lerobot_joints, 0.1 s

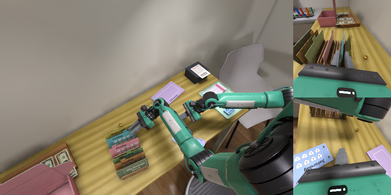R joints 13 16 -51 90 -140 39 -48, 490 71 73, 33 70 -64, 94 -18 29, 0. L joints 17 -6 -10 66 -66 -91 -94, 584 320 89, 11 89 -44, 96 -21 -19, 18. Torso joints 845. Base. Camera 134 478 983, 52 -31 -80, -59 -81 -6
{"right_j1.pos": 13.0, "right_j2.pos": 16.1, "right_j3.pos": -51.1, "right_j4.pos": 90.4, "right_j5.pos": -140.1, "right_j6.pos": 38.5, "right_j7.pos": -48.1, "right_grip.pos": 0, "left_j1.pos": 16.5, "left_j2.pos": -5.7, "left_j3.pos": -9.8, "left_j4.pos": 65.5, "left_j5.pos": -66.0, "left_j6.pos": -90.7, "left_j7.pos": -93.8, "left_grip.pos": 16, "t1.pos": 845.0, "forward.pos": 0.0, "left.pos": 0.0, "turn_left.pos": 0.0}

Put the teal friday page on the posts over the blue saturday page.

{"right_j1.pos": 13.0, "right_j2.pos": 16.1, "right_j3.pos": -51.1, "right_j4.pos": 90.4, "right_j5.pos": -140.1, "right_j6.pos": 38.5, "right_j7.pos": -48.1, "right_grip.pos": 0, "left_j1.pos": 16.5, "left_j2.pos": -5.4, "left_j3.pos": -9.6, "left_j4.pos": 65.4, "left_j5.pos": -65.8, "left_j6.pos": -90.4, "left_j7.pos": -93.7, "left_grip.pos": 16, "t1.pos": 845.0, "forward.pos": 0.0, "left.pos": 0.0, "turn_left.pos": 0.0}
